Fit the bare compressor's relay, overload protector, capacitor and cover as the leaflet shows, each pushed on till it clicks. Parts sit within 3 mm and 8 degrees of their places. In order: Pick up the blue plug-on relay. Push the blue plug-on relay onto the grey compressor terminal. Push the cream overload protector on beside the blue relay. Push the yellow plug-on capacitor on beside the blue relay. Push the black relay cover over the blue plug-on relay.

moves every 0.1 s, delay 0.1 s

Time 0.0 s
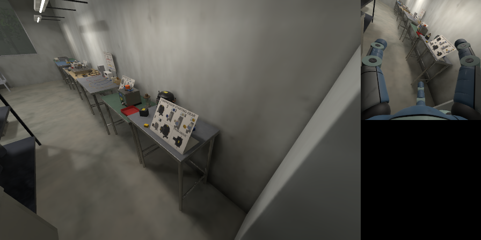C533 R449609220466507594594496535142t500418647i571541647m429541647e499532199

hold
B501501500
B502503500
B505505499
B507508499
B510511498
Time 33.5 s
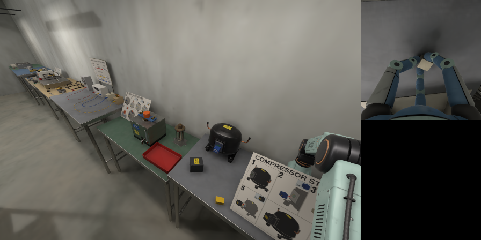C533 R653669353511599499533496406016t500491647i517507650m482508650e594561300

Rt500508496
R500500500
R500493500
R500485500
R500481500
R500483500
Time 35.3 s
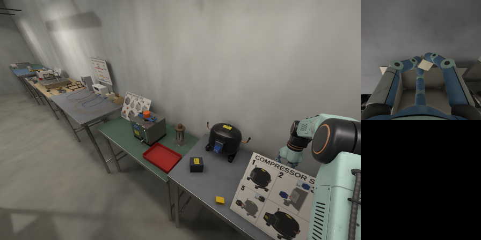C533 R627643355503599490554490416015t500492647i517508650m482508650e579546297

R454474510488472513500
R453476511489469514500
R453478512491466514500
R452480513494463514500
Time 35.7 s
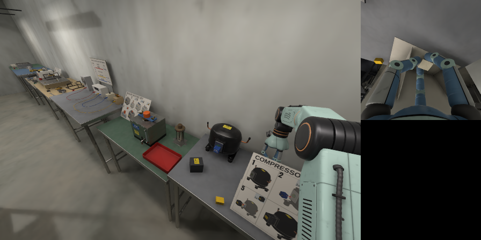C533 R607632359493596473585492448015t500492647i517508650m482508650e572549303

R449485513498461513500
R448490513503460511500
R449495513508461508500
R450500512512464506500
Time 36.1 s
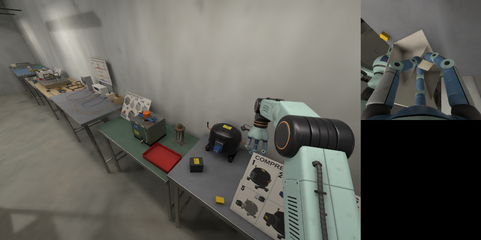C533 R585626365496595469600506505015t500492647i517508650m482508650e561546304

R451504511515466505500
R452507511517468504500
R451510511518470503500
R452512512518473502500
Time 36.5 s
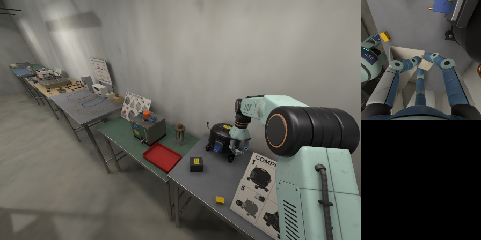C533 R564629372501600490583504555015t500492647i517508650m482508650e550536296

R454514515516477501500
R459515518513482500500
R478511520508491500500
R497506519
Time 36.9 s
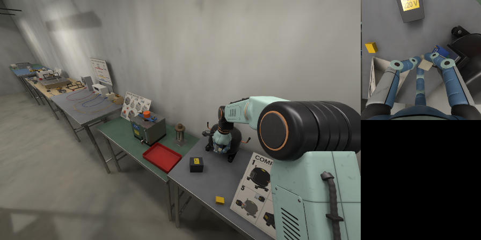C533 R545634379501599511562490578015t500492647i517508650m482508650e544535295

R504502513
R503501504500500501500
hold
hold
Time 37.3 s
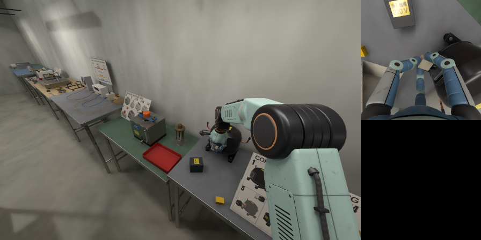C533 R546635384500599512561490578015t500492647i517508650m482508650e544537297

R503501504500501499500
R506501507499502499500
R506501507
R506500507
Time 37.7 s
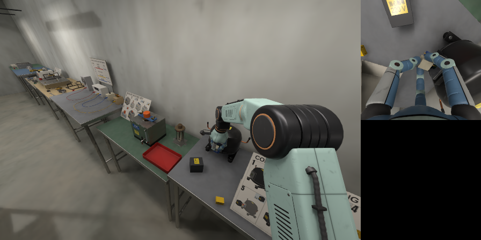C533 R548636385501599512563490577015t500492647i517508650m482508650e545539299

R505500507
R504500506
hold
R501500501
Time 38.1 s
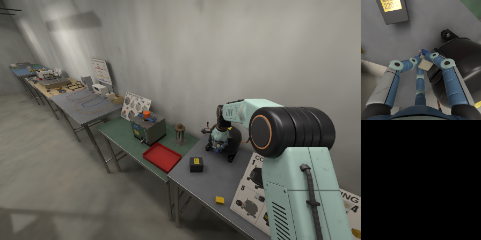C533 R550636388501599512563490577015t500492647i517508650m482508650e545540300

hold
hold
R503500504
R505500507
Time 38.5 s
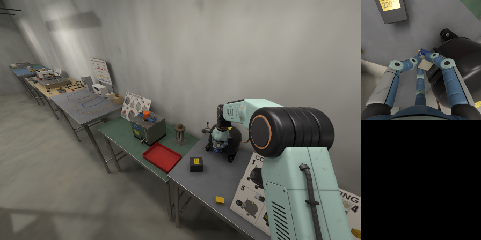C533 R550636389501599512563490577015t500492647i517508650m482508650e546541301

R506500508
R507499509501500500500t500503499
R506500509t500507498i486499495m515499495
R504500507t500511495i486501495
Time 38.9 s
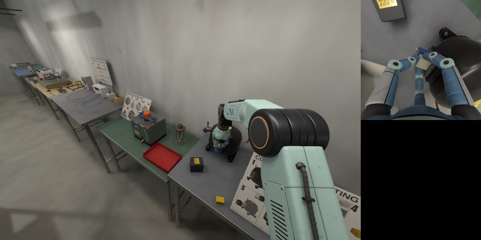C533 R552636391501599511563491577017t500486649i517503649m482504649e547542303

R501500502t500517492i485500494m515499494
R498500499t500522488
R496500496t500525486
R496499495
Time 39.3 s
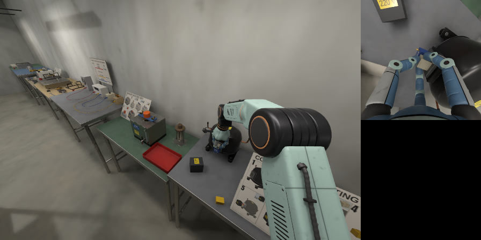C533 R550636389501599512563490577015t500492646i517507649m482508650e546541301

R497499496
hold
hold
hold
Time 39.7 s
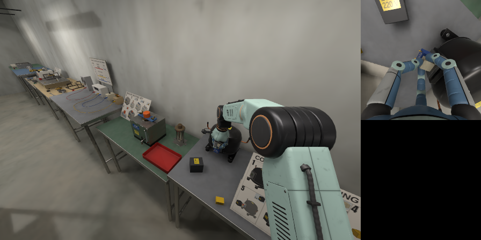C533 R550636388501599512563490577014t500497645i517511650m482512650e545540300

Rt500494502
Rt500490502
Rt500489502
Rt500495501i485494493m515493493
Rt500503500m515494494
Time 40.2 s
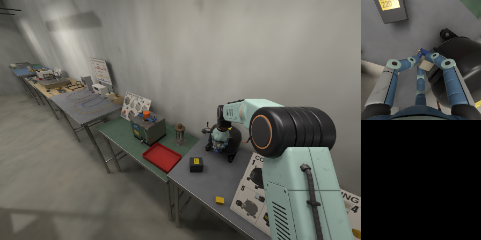C533 R550636388501599512563490577020t500487647i517509650m482510650e545540300

Rt500506499
hold
hold
hold
Rt500500501i512507501m488507501
